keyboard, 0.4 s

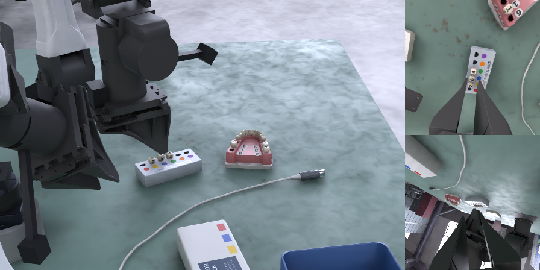R -132 414 653, 46 60 66, -87 47 19, 26. L -74 451 807, 0 100 2, 43 2 -90, 18. Camera 1359, -1 48 88, 100 3 0

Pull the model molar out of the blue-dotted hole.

L> f6 e1
